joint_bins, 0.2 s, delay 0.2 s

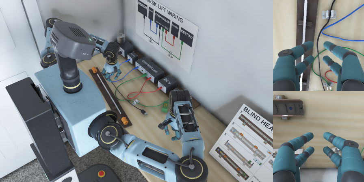R joints 114 74 -109 133 97 -88 -32, 354 -248 193, 0 0 -100, 0 100 0, 20, tips 19 -18 131, 19 18 131, -19 18 131, -19 -18 131. L joints 101 70 -118 122 -103 80 50, 392 314 85, 1 17 -99, 100 -6 0, 20, tips 19 18 131, 19 -18 131, -19 -18 131, -19 18 131. Torso joints 659. Base. Camera -169 -679 1142, 42 55 -72, 80 -60 0

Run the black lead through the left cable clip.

129 128 129 128 130 127 128 45 128 128 128 128 128 128 128 128 128 128 128 128 129 122 120 126 124 124 135 46 128 128 128 128 128 128 128 128 128 128 128 128 126 128 128 128
